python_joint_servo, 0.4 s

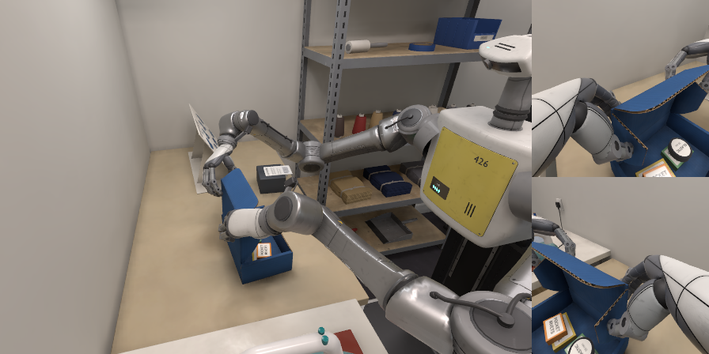R joints 43 40 0 90 79 -88 11, 708 -283 185, -17 52 -84, 90 43 8, 41, tips 14 22 134, 25 79 135, 6 79 135, -11 79 131. L joints 76 41 -74 104 50 -43 89, 688 -80 185, -8 -55 -83, -96 25 -7, 41, tips 14 -22 134, 25 -79 135, 7 -79 135, -11 -79 131. Torso joints 662. Base. Camera 774 509 700, -21 -83 -51, -97 24 0
right.servo_j([0.747, 0.701, -0.008, 1.567, 1.378, -1.530, 0.198])
right.gripper.move(0.041)
right.move_thumb(0.014, 0.022, 0.134)
right.move_index(0.025, 0.079, 0.135)
right.move_middle(0.006, 0.079, 0.135)
right.move_ring(-0.011, 0.079, 0.131)
left.servo_j([1.331, 0.719, -1.290, 1.822, 0.875, -0.757, 1.555])
left.gripper.move(0.041)
left.move_thumb(0.014, -0.022, 0.134)
left.move_index(0.025, -0.079, 0.135)
left.move_middle(0.007, -0.079, 0.135)
left.move_ring(-0.011, -0.079, 0.131)
torso.move(0.662)
base.move(0.000, 0.000, 0.000)

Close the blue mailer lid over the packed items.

right.servo_j([0.747, 0.698, -0.009, 1.565, 1.381, -1.532, 0.203])
right.gripper.move(0.039)
right.move_thumb(0.014, 0.023, 0.134)
right.move_index(0.025, 0.079, 0.136)
right.move_middle(0.006, 0.080, 0.135)
left.servo_j([1.329, 0.718, -1.289, 1.822, 0.870, -0.757, 1.558])
left.gripper.move(0.039)
left.move_thumb(0.014, -0.023, 0.134)
left.move_index(0.025, -0.078, 0.135)
